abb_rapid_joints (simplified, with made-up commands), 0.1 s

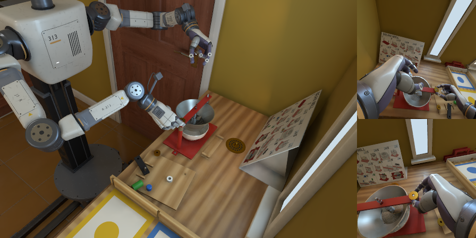R joints 60 14 -71 95 16 -68 116, 627 99 1027, 28 65 -71, 92 -40 0, 10, tips 11 30 123, 16 65 125, 7 45 63, -10 42 57, -22 42 51. L joints 50 68 -30 112 74 -57 73, 586 270 1208, 26 -72 -64, -94 -34 -1, 19, tips 15 -23 125, 15 -71 125, 7 -43 74, -10 -40 66, -21 -39 60. Torso joints 758. Base. Camera 960 -500 1686, -36 63 -69, 83 55 8
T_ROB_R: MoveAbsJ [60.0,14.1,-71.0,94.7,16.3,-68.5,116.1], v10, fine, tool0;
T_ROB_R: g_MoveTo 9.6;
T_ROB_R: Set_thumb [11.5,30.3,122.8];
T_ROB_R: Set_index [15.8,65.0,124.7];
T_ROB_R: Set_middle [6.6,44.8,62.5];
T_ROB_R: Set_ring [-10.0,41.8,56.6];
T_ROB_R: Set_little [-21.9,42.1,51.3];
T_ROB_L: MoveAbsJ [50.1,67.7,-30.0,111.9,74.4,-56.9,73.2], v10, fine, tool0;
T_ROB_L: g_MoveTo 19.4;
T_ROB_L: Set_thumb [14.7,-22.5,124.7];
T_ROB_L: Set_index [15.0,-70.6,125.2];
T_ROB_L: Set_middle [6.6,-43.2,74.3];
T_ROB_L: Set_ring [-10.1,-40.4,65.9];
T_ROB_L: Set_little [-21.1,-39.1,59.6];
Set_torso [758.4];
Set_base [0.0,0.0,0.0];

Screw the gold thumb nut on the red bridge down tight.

T_ROB_R: MoveAbsJ [59.5,9.2,-71.9,92.9,9.3,-78.5,124.6], v200, fine, tool0;
T_ROB_R: g_MoveTo 0.0;
T_ROB_R: Set_thumb [22.2,67.0,105.1];
T_ROB_R: Set_index [22.5,27.2,105.5];
T_ROB_R: Set_middle [6.6,44.3,62.9];
T_ROB_R: Set_ring [-10.1,41.9,56.5];
T_ROB_R: Set_little [-21.4,41.3,51.5];
T_ROB_L: MoveAbsJ [49.9,67.7,-30.0,111.5,74.7,-56.6,72.8], v20, fine, tool0;
T_ROB_L: g_MoveTo 18.7;
T_ROB_L: Set_thumb [14.8,-22.6,124.7];
T_ROB_L: Set_index [14.9,-70.0,125.1];
T_ROB_L: Set_middle [6.5,-43.4,74.0];
T_ROB_L: Set_ring [-10.1,-40.4,65.3];
T_ROB_L: Set_little [-21.5,-39.2,59.1];
Set_base [0.0,-0.1,0.0];
